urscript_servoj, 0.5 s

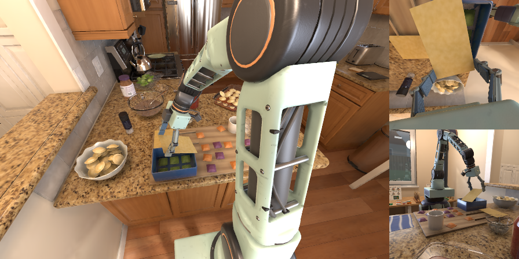R joints 0 15 10 113 29 54 67, 436 181 1080, -5 43 -90, -97 -24 -6, 107. Torso joints 412. Base. Camera 2 121 1553, 72 -12 -68, -16 -99 0
servoj([0.0023, 0.2704, 0.1709, 1.9753, 0.4986, 0.9377, 1.1655])
rq_move(58)
set_torso([0.412])
set_base([0.000, 0.000, 0.0000])

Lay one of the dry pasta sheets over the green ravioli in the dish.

servoj([-0.0127, 0.1939, 0.1710, 2.0769, 0.6233, 0.8720, 1.3352])
rq_move(59)
set_base([0.000, 0.000, -0.0001])
